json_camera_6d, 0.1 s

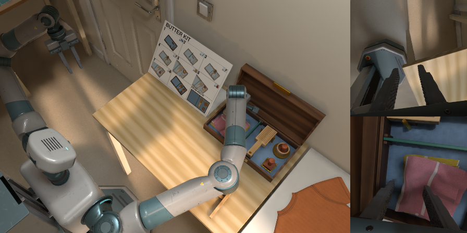R 294 1 1406, 20 34 92, -67 73 -13, 60. L -462 -225 1374, 17 68 71, 82 -50 28, 40. Base. Camera 1259, -2 -52 -85
{"right": {"position": [0.294, 0.001, 1.406], "rotation": [0.711, 0.592, -0.380, -0.674, 0.728, -0.125], "gripper": 0.060}, "left": {"position": [-0.462, -0.225, 1.374], "rotation": [-0.553, -0.533, 0.640, 0.816, -0.504, 0.285], "gripper": 0.040}, "base": [0.000, 0.000, 0.000]}

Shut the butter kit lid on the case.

{"right": {"position": [0.284, -0.015, 1.357], "rotation": [0.756, 0.543, -0.367, -0.625, 0.765, -0.156], "gripper": 0.060}, "left": {"position": [-0.463, -0.225, 1.374], "rotation": [-0.553, -0.533, 0.640, 0.816, -0.504, 0.285], "gripper": 0.040}, "base": [0.000, 0.000, 0.000]}
